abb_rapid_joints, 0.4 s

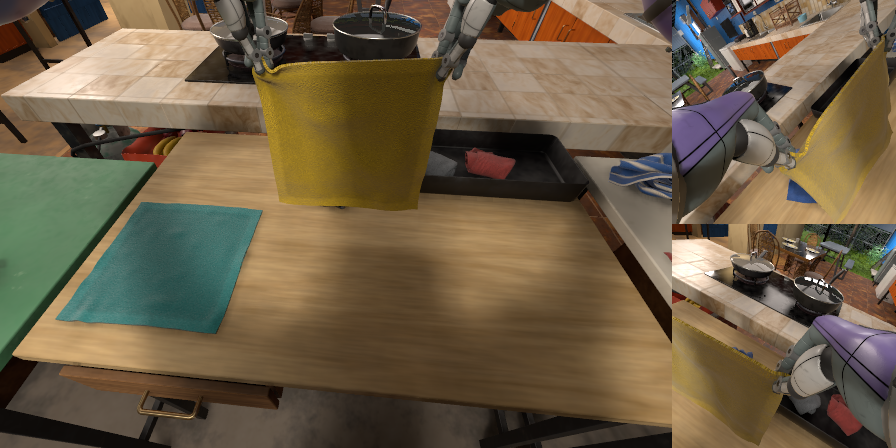R joints 118 47 -70 91 -102 70 -135, 616 -152 1137, 2 30 -95, 99 9 5, 0, tips 15 40 125, 23 52 126, 5 51 126, -13 47 122. L joints 130 41 -89 79 101 -55 8, 636 112 1137, 4 -20 -98, -83 54 -15, 0, tips 15 -41 126, 21 -54 127, 4 -51 127, -13 -47 122. Torso joints 428. Base. Head 0 49. Camera 166 0 1307, 66 0 -75, 0 -100 0
T_ROB_R: MoveAbsJ [117.9,47.0,-70.0,91.1,-102.0,70.2,-135.2], vmax, fine, tool0;
T_ROB_R: g_MoveTo 0.0;
T_ROB_R: Set_thumb [15.0,39.9,125.2];
T_ROB_R: Set_index [22.5,52.0,126.2];
T_ROB_R: Set_middle [4.6,50.7,125.9];
T_ROB_R: Set_ring [-12.8,47.1,121.5];
T_ROB_L: MoveAbsJ [129.6,41.0,-89.0,79.1,101.0,-55.4,7.8], vmax, fine, tool0;
T_ROB_L: g_MoveTo 0.0;
T_ROB_L: Set_thumb [15.2,-40.8,126.1];
T_ROB_L: Set_index [21.1,-53.6,126.6];
T_ROB_L: Set_middle [4.1,-50.8,127.0];
T_ROB_L: Set_ring [-12.7,-46.6,121.9];
Set_torso [427.7];
Set_base [0.0,0.0,0.0];
Set_head [0.1,48.7];

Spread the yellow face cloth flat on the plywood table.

T_ROB_R: MoveAbsJ [116.9,47.4,-70.2,91.6,-102.6,69.3,-134.9], vmax, fine, tool0;
T_ROB_R: Set_thumb [17.8,65.5,114.4];
T_ROB_R: Set_index [19.7,36.9,120.0];
T_ROB_R: Set_middle [5.0,43.2,122.6];
T_ROB_R: Set_ring [-12.8,47.0,121.5];
T_ROB_L: MoveAbsJ [128.7,41.2,-89.2,79.7,100.4,-54.5,8.1], vmax, fine, tool0;
T_ROB_L: Set_thumb [18.0,-70.0,114.6];
T_ROB_L: Set_index [19.6,-37.6,120.3];
T_ROB_L: Set_middle [4.8,-40.9,122.0];
Set_base [0.1,0.1,0.0];
